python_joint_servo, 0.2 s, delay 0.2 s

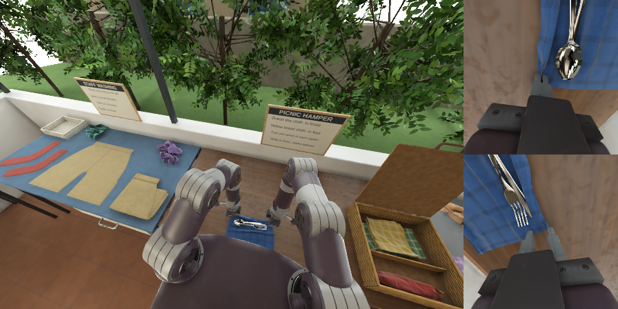R joints -12 74 9 104 1 -7 -76, 373 -124 44, 1 0 -100, 100 -5 1, 29. L joints -15 56 56 65 -1 3 -76, 366 108 13, 0 0 -100, -100 4 0, 2. Torso joints 887. Base. Head 15 48. Camera 19 20 961, 64 17 -75, 26 -97 0
right.servo_j([-0.208, 1.283, 0.160, 1.818, 0.017, -0.128, -1.329])
right.gripper.move(0.029)
left.servo_j([-0.259, 0.984, 0.975, 1.132, -0.021, 0.049, -1.334])
left.gripper.move(0.002)
torso.move(0.887)
base.move(0.000, 0.000, 0.000)
head.move(0.262, 0.839)

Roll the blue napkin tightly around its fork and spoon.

right.servo_j([-0.232, 1.328, 0.214, 1.828, 0.008, -0.238, -1.296])
right.gripper.move(0.011)
left.servo_j([-0.258, 0.991, 0.973, 1.127, -0.021, 0.049, -1.334])
left.gripper.move(0.000)
